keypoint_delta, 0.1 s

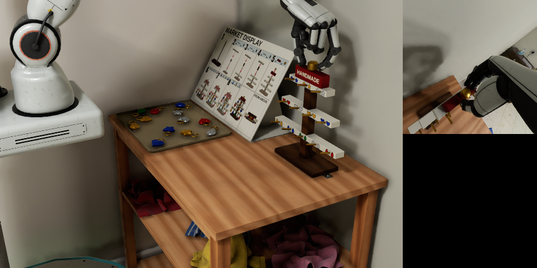R 300 414 1372, 0 100 0, 82 0 -58, 38, tips 21 37 177, 33 97 178, 9 96 178, -13 56 91, -31 57 82. Camera 726, -1 42 91, 100 1 0

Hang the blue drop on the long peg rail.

R500492500504500498497500503t500500500i500500500m500500500r499501502l500500501
